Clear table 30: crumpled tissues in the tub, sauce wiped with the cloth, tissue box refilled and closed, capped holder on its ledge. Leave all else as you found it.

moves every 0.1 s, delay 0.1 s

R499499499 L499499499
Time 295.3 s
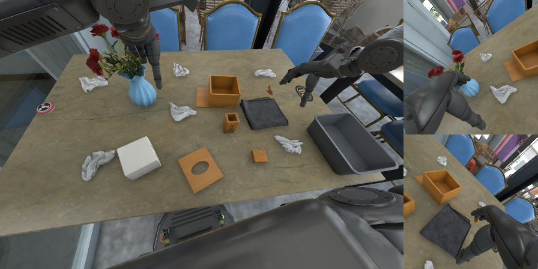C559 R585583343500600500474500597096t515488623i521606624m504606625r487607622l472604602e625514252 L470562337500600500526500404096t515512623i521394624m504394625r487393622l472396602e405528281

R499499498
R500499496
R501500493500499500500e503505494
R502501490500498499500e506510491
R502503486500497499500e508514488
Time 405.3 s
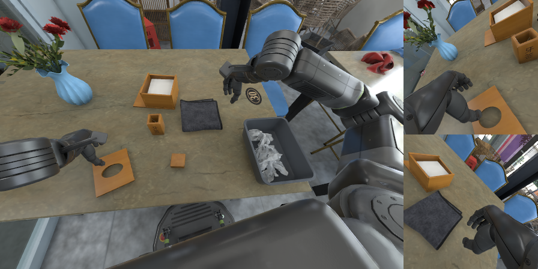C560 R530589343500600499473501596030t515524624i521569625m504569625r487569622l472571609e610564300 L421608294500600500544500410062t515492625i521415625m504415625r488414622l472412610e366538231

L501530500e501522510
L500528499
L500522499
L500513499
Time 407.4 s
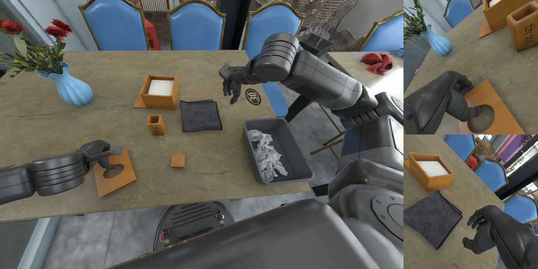C559 R530590343500600499473501596030t515524624i521569625m504569625r487569622l472571609e610564300 L421623294500600500544500410040t516484624i521429625m504429625r487430622l472432609e366548235

L501485500
L502474502
L505465511500502500500e501480502
L509461521500504499500t500473494
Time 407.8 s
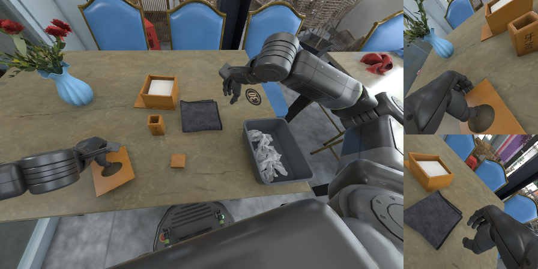C559 R530590343500600499473501596030t515524624i521569625m504569625r487569622l472571609e610564300 L421617295500600500544500410040t516484624i521429625m504429626r487430622l472433609e366546235

L514464535500506499500
L518469544500507498500
L520474550500508498500
L521476551500509498500t499474494i499514497e517484534
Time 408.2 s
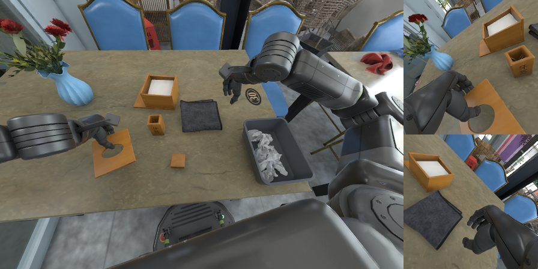C559 R530590343500600499473501596030t515524624i521569625m504569625r487569622l472571609e610564300 L427604309501600500537499407040t516484625i521429625m504429626r487430622l472433609e369538241

L521477552500509498500e520483534
L522479552501509498500e522486534
L522481553501509498500
L522487552500509498500t499475495i500513497
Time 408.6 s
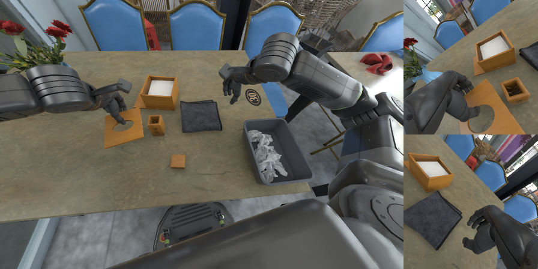C559 R529590343500600499473501596030t515524624i521569625m504569625r487569622l472571609e610564300 L435597329504600499526498403040t515484624i521429625m504429626r487430622l472433609e377532255

L521489554500509498500t499476495m501509497r501503499
L521491554500509498500
L521493555501509498500e531504534
L522495555501509498500e535507535
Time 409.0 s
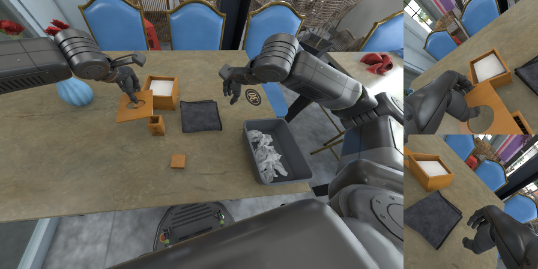C559 R530590343500600499473501596030t515524624i521569625m504569625r487569622l472571609e610564300 L444593349506600498514497401040t515484625i521429625m505429626r488430622l472433609e387532268

L521498554500509498500e538510534
L521499554500509498500e541515533
L520501552500508498500e545519532
L518503548501508498500e547521531
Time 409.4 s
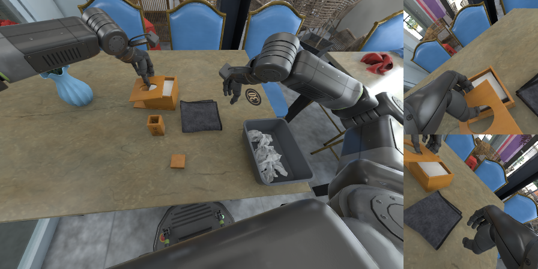C559 R530590343500600499473501596030t515524624i521569625m504569625r487569622l472571609e610564300 L453592370509600496501496400040t514484625i521429625m505429626r488430622l472433609e402535280

L514502539501506499500
L510501529501505499500
L505500516
L501500505
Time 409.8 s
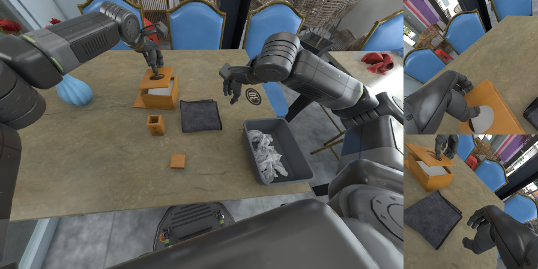C560 R530590342500600499473501596030t515524624i521569625m504569625r487569622l472571609e609564299 L459592384510599495493496400040t514484625i521429625m505429626r488430622l472433609e418541289

hold
hold
hold
L500504499500500501500
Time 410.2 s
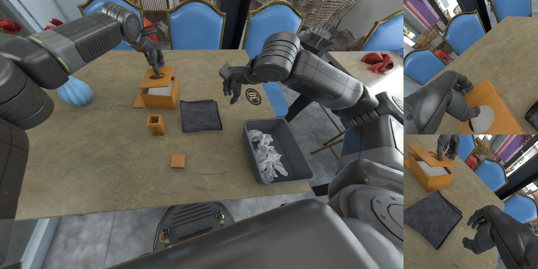C559 R530590342500600499473501596030t515524624i521569625m504569625r487569622l472571609e609564299 L459592385510599496493497400040t514484625i521429625m505429626r488430622l472433609e420542290

L501508500500501503500
L501511500499502503500
L501510500500502503500
L500508499
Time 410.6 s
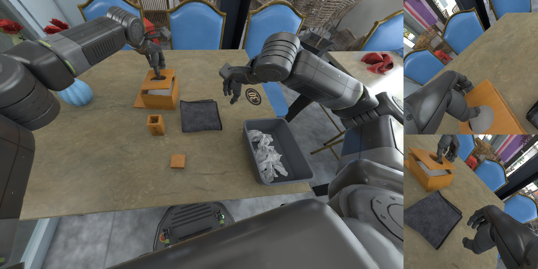C559 R530590343500600499473501596030t515524624i521569625m504569625r487569622l472571609e609564299 L459596386507600495491496400040t514484625i521429625m505429626r488430622l472433609e422544291

L499506499500500501500
L499506498
L499506498t501476495i499512497r500502499
L500506498
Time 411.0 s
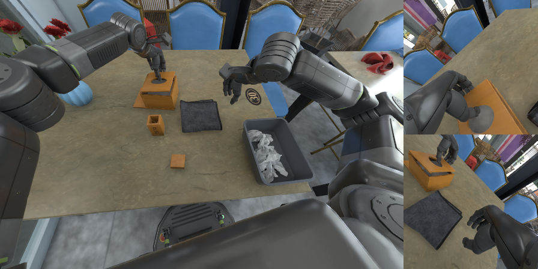C559 R530590342500600499473501596030t515524624i521569625m504569625r487569622l472571609e609564299 L459599386506600495491496400040t514484625i521429625m505429626r488430622l472433609e423545291

L499505499
L499503500
L500501502t501475494
L500500503
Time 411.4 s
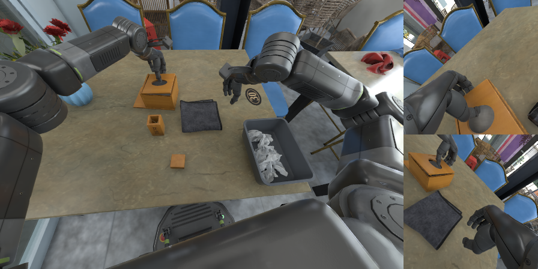C559 R530590343500600499473501596030t515524624i521569625m504569625r487569622l472571609e609564299 L459601386506600495491496400040t515484624i521429625m505429626r488430621l472433609e423547291

L500500503
L499500501501500500500t501473494i500513497m500510497
L499500499503500500500t501472494r500501500
L499500498503500499500
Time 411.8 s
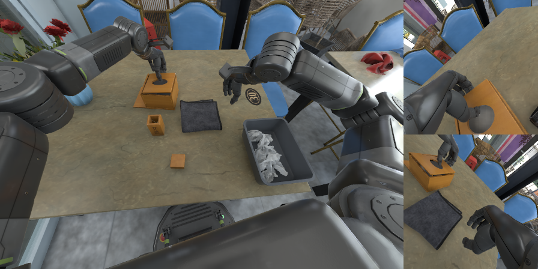C559 R529590343500600499473501596030t515524624i521569625m504569625r487569622l472571609e609564300 L459601387506600496491496400040t515485624i521430625m505430625r488430621l472433609e425548292

L499500499503500499500
L498500499502500500500
L496499499
L495499499
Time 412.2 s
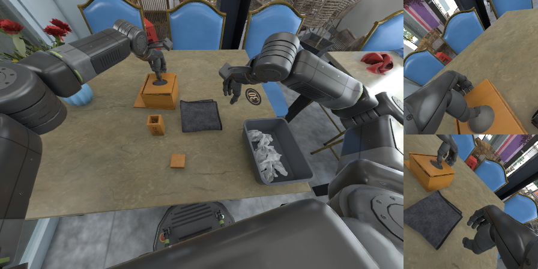C559 R529590343500600499473501596030t515524624i521569625m504569625r487569622l472571609e609564300 L459601387506600499491500400040t515485624i521430625m504430625r488430621l472433609e422547291

L494499500
L494499499
L495499499
L496499498500500501500
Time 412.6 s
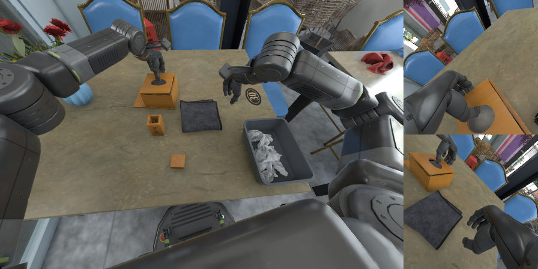C560 R529590343500600499473501596030t515524624i521569625m504569625r487569622l472571609e609564299 L457601387506600499491500400040t515484624i521429625m504430626r488430621l472433609e421548291

L498500498500500503500
L499501498500500504500
L501501499501500504500
L501501499501500503500
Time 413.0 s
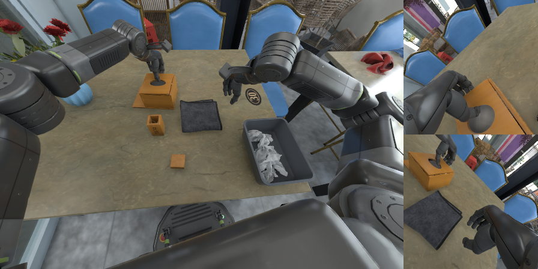C559 R529590342500600499473501596030t515524624i521569625m504569625r487569622l472571609e609564299 L457602387502600499491500400040t515484624i521429625m504430626r488430621l472433609e421547291

L501501499500500504500t500474494m500510496
L500501499500500504500
L500501499500500504500
hold
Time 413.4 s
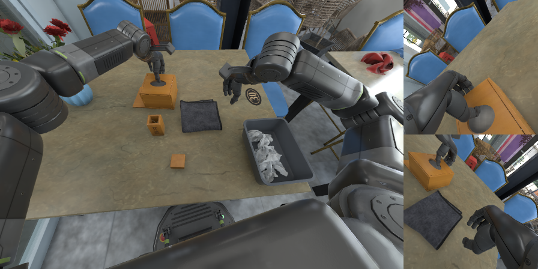C559 R529590343500600499473501596030t515524624i521569625m504569625r487569622l472571609e609564300 L457603388497600500492500400040t515484624i521429625m504430625r488430621l472433609e423547292

Lt501472494
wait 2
Lt500486498i500507499m500505499r500501500
L499500498t499500500i500501500m500501500r500501500e502497500
Lt500501500i500499500m500499500r500499500l500499500
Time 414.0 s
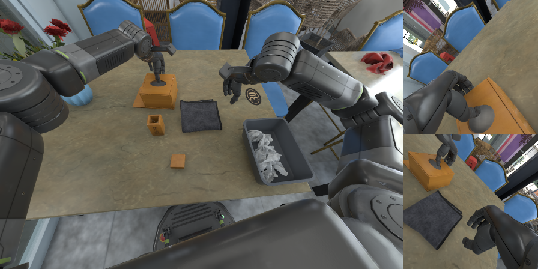C559 R529590343500600499473501596030t515524624i521569625m504569625r487569622l472571609e609564300 L457603388496600500492500400041t515485624i521429625m504429625r488430621l472433609e424547292

Lt500501500i500498500m500498500r500498500l500498500
Lt500501500i500498500m500498500r500497500l500497500
Lt500502500i500497500m500497500r500496500l500496500
Lt500507500i500491500m500490500r500490500l500488500
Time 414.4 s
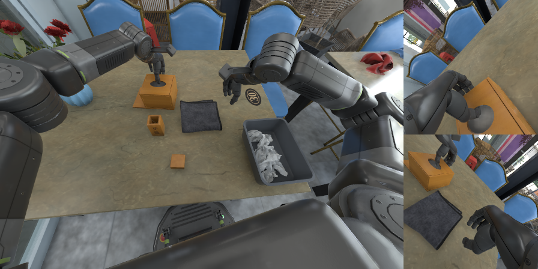C559 R529590343500600499473501596030t515524624i521569625m504569625r487569622l472571609e609564299 L457603388496600500492500400045t515487625i521427626m504427625r488427621l472431609e424546292

L500496499t500510500i500486500m500485500r500486500l499479500
L500485498t500506500i500488500r500487500l500483500
L499473495l501491499
L498462484l501498499
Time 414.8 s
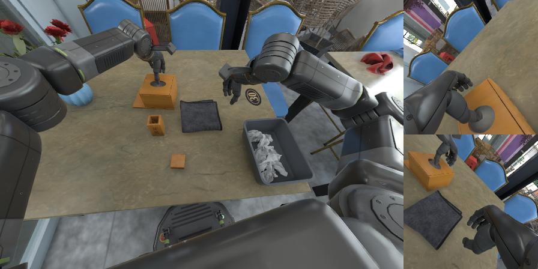C559 R529590343500600499473501596030t515524624i521569625m504569625r487569622l472571609e609564299 L457601387496600500491500400068t515495625i521413626m504413625r488413621l471411609e424545292

L498458472
L497460457500499499500e462465479
L497468447
L499477440t500499500
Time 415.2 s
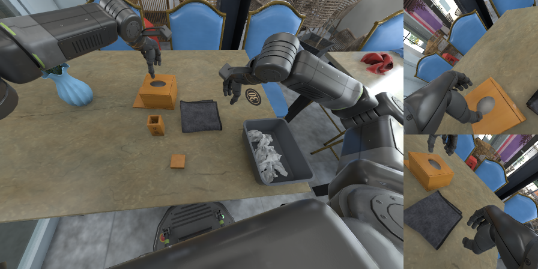C559 R529590343500600499473501596030t515524624i521569625m504569625r487569622l472571609e609564299 L456586376496600501492500400068t515495625i521412626m504412625r488411621l473413610e414535287

L503484438
L508493437499499499500e471482475
L513501437e478486478
L517508438499499499500e484490483
